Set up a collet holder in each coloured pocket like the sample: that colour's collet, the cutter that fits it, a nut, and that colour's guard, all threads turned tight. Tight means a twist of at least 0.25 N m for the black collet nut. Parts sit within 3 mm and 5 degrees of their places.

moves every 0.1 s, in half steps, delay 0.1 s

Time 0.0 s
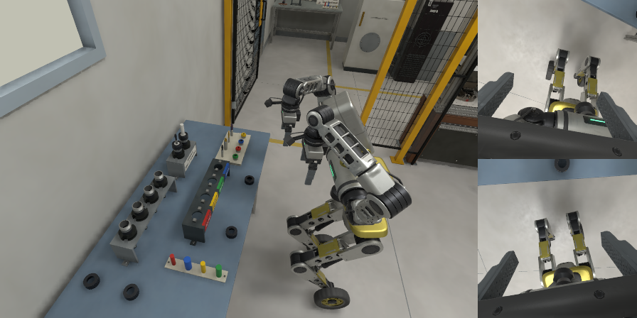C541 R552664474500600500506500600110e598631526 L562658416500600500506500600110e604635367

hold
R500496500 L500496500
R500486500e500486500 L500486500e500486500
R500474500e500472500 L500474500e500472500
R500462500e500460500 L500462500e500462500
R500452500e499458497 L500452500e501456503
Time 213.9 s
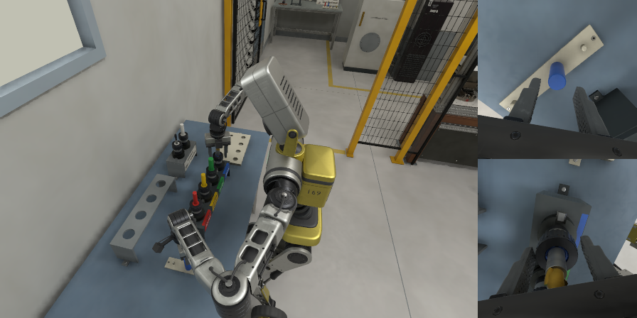C541 R481706488500600500595500532060e520638547 L459726372500600500462500592044e500660314

R500500500500384500500
R498500499500384500500
R499500502500398500500e497508501
R500500500500420500500
R500500500500448500478
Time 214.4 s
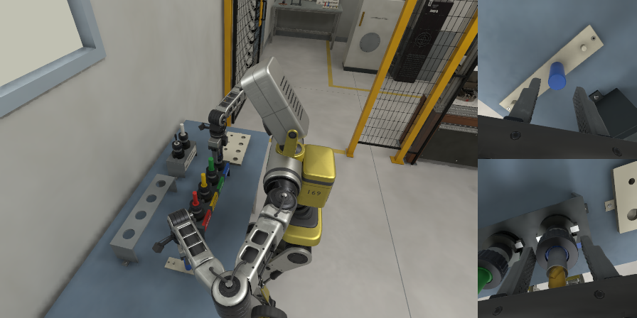C541 R481706488500600500523500597060e519641548 L459726372500600500462500592044e500660314

R500502500500476500500
hold
hold
R500502500500514500500
R500502500500536500500
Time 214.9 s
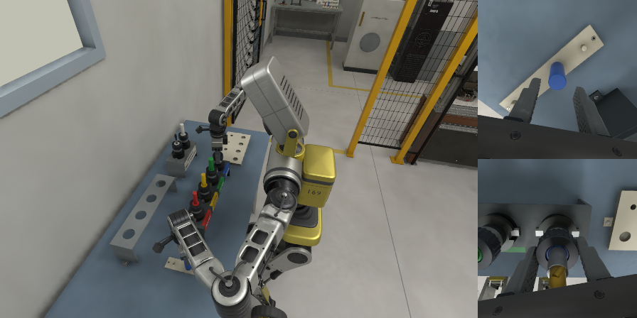C541 R481706488500600500499500600049e519642548 L459726372500600500462500592044e500659314

R500502500500566500500
R500502500500594500500e502486497
R499502502500610500500
R499502502500614500500
R499502502500614500500e500488496
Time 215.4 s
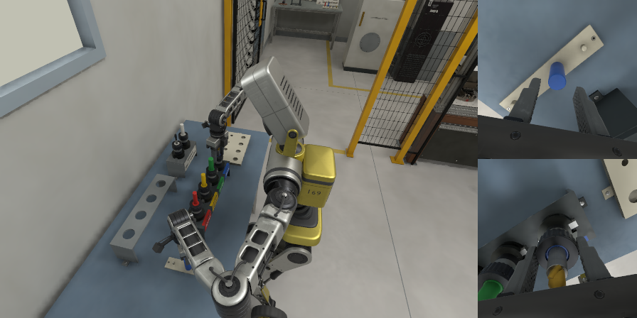C541 R481706487500600500560500580049e519640548 L459726372500600500462500592044e500660314

R499502502500616500500
R501502503500616500500
R501502503500614500500e504486498
R501502503500614500500
R502502501500616500500
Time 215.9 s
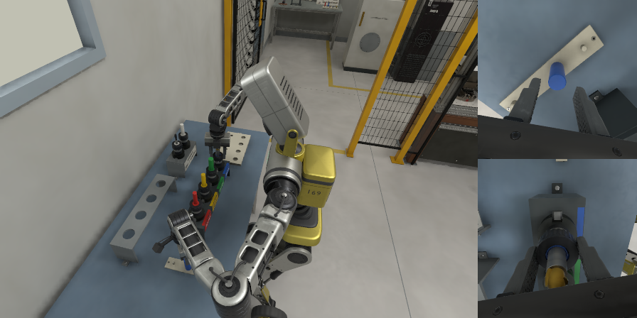C541 R481706487500600500599500488049e520637547 L459726372500600500462500592044e500660314

R502502501500616500500e501484494
R502502501500616500500
R502502501500616500500
R502502501498614499500e503484495
R502502501498614499500
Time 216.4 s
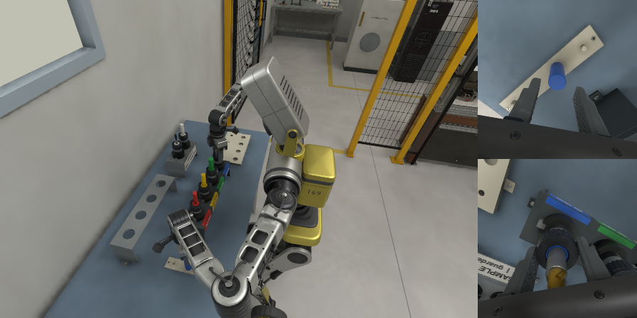C541 R481706488499600500537500407049e520633546 L459726372500600500462500592044e500660314

R502502501500616500500
R502502501500616500500e502484492
R502502501498614499500
R502502501498614499500
R502502501500616500500e503478488
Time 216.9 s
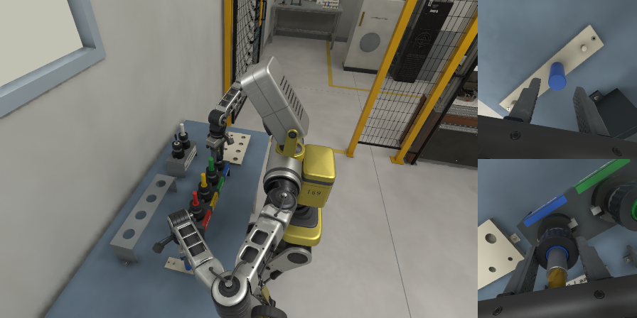C541 R481706488499600500447500415049e521629544 L459726372500600500462500592044e500660314

R502502501500616500500
R502502501500616500500
R500500500500602500500e501478487
R500500500500582500500
R500500500500554500500
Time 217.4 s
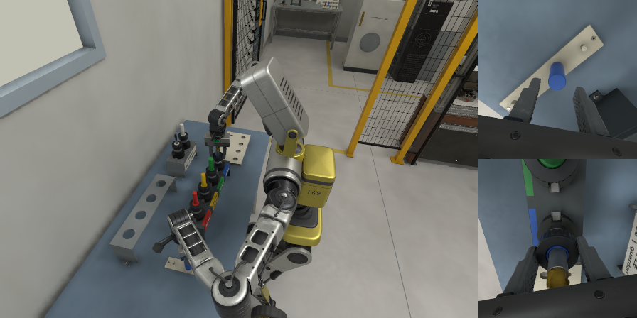C541 R481707488500600500401500512049e521623540 L459726372500600500462500592044e500660314

R500500500500524500500
hold
hold
R500500500500500500511
hold
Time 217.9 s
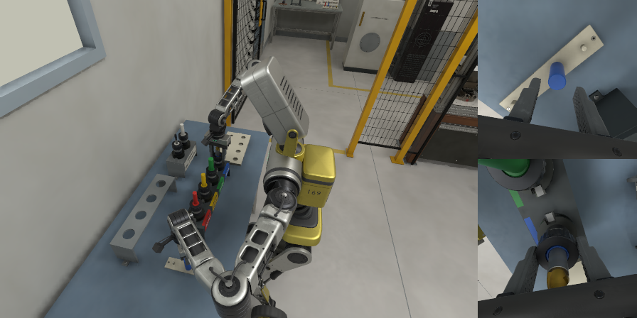C541 R481707488500600500407500536049e521622540 L459726372500600500462500592044e500660314

hold
hold
R500500500500494500500
R500500500500474500500
R500500500500450500500
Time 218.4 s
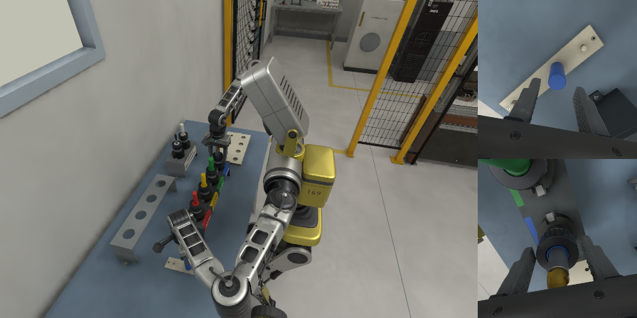C541 R481707488500600500406500535060e521622540 L459726372500600500462500592044e500660314

R500502500500420500500
R500502500500398500500e498518511
R500500500500388500500
R500500500500384500500
R500500500500384500500
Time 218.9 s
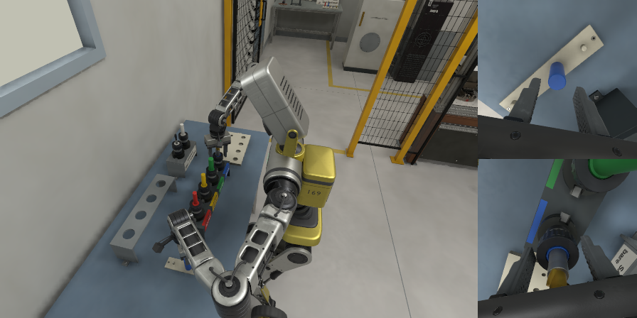C541 R481707488500600500412500452060e521626542 L459726372500600500462500592044e500660314

R500500500500386500500e498514508
R500500500500386500500
R500500500500384500500
R500500500500384500500
R500500500500386500500e498512503
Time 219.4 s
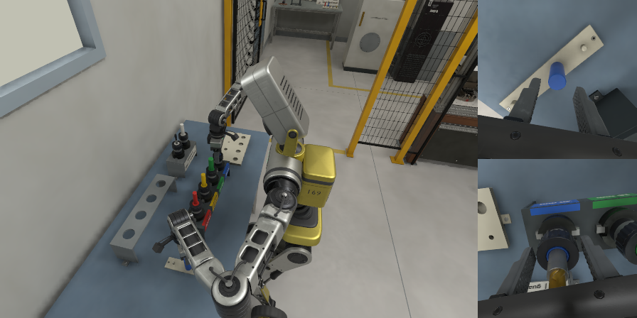C541 R481707488500600500489500401060e520632545 L459726372500600500462500592044e500659314

R500500500500386500500
R500500500500384500500
R500500500500384500500e499514506
R500500500500386500500
R500500500500386500500
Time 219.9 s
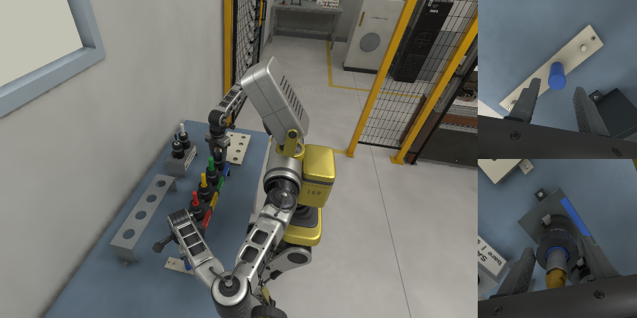C541 R481707488500600500581500441060e520636546 L459726372500600500462500592044e500660314

R500500500500386500500e500510504
R500500500500384500500
R500500500500384500500
R500502500500384500500e499510502
R500500500500386500500
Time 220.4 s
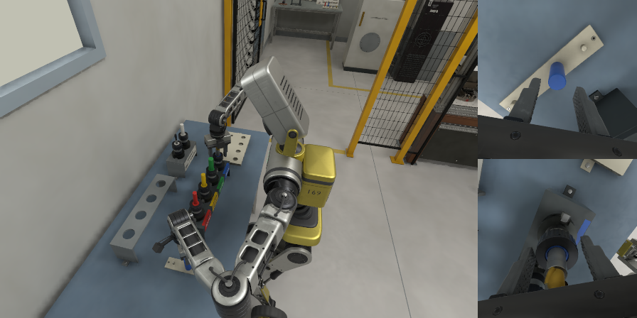C541 R481707488500600500586500551060e519639548 L459726372500600500462500592044e500659314

R500500500500386500500
R500500500500388500500e500510504
R500500500500406500500
R500500500500432500478
R500502500500464500500
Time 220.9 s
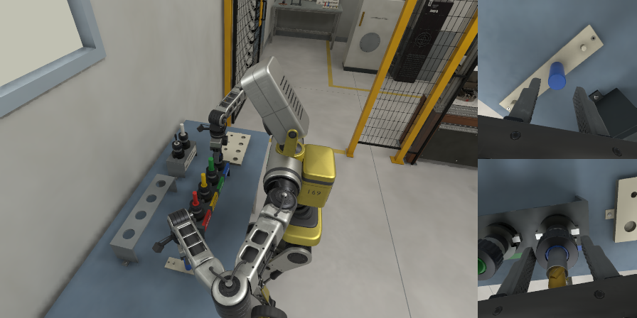C541 R481707488500600500514500599060e519642548 L459726372500600500462500592044e500660314

R500500500500488500500
hold
R499500502500504500500
R499500502500524500500
R499500502500550500500
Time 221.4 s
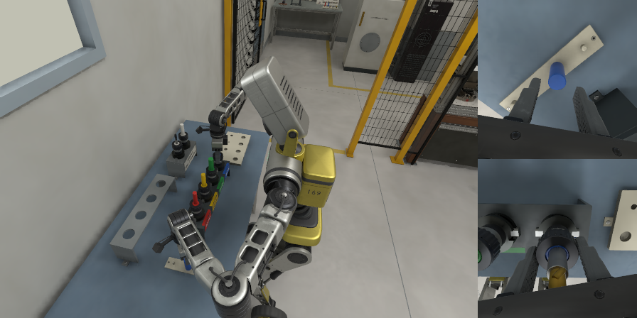C541 R481707488500600500501500600050e519642548 L459726372500600500462500592044e500660314

R499500502500580500500e502486497
R499500502500604500500
R499500502500614500500
R499500502500616500500e500488496
R499500502500616500500
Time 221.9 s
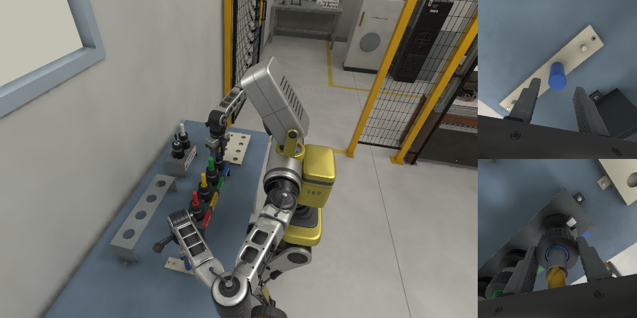C541 R481707487500600500574500567050e519640548 L459726372500600500462500592044e500660314

R499500502500616500500
R501500503500616500500e504486498
R501500503500616500500
R501500503500616500500
R501500503500616500500e503484495
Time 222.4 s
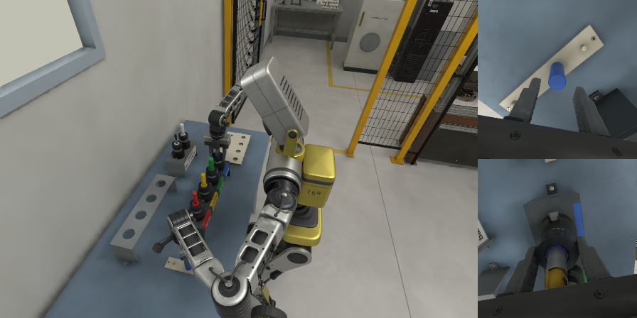C541 R481707487500600500598500479050e520637547 L459726372500600500462500592044e500660314

R502500501500616500500
R502500501500616500500
R502500501500614500500e501484494
R502500501498614499500
R502500501498614499500e502482492
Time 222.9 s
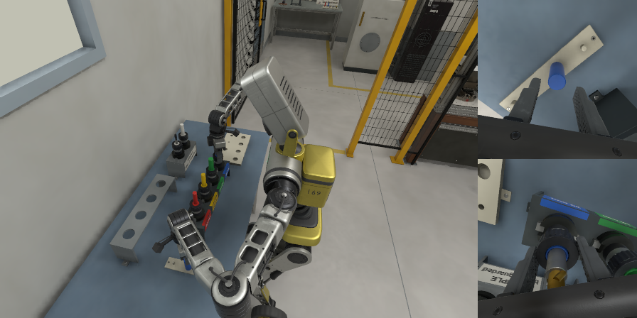C541 R481707488499600500521500402050e520633545 L459726372500600500462500592044e500660314

R502500501498614499500
R502500501498614499500
R502500501498614499500e503482490
R503500499500614500500
R503500499500612500500 L500502500
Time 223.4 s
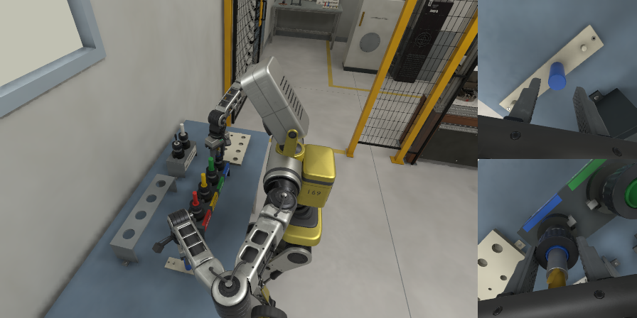C541 R481707488500600500426500433050e520629543 L459726372500600500462500592044e500660314

R500500500500594500500 L500518500
R499500502500570500500 L501536498
R500500500500552500500 L500546500
R500500500500536500500 L500548500
R500500500500524500500e502490497 L500538500
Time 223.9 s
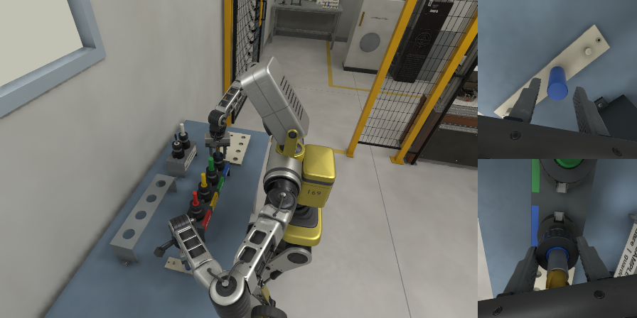C541 R481707488500600500400500491050e521626542 L459732372500600500462500592044e499661314

R500500500500516500500 L500526500
R499500502500512500500 L500512500
hold
hold
R499500502500504500513 L500500500500498500470
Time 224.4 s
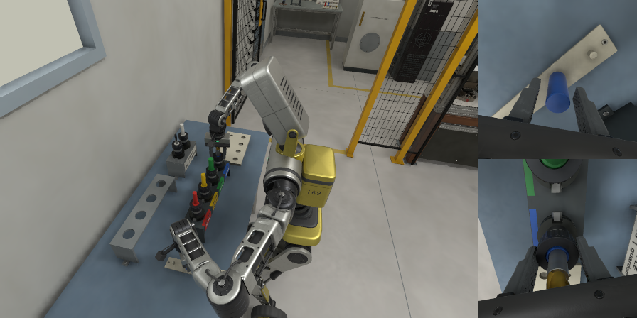C541 R481707488500600500400500503049e521624541 L459738372500600500462500592044e498662315

hold
hold
hold
R501496498 L500496500
R501478498 L500478500
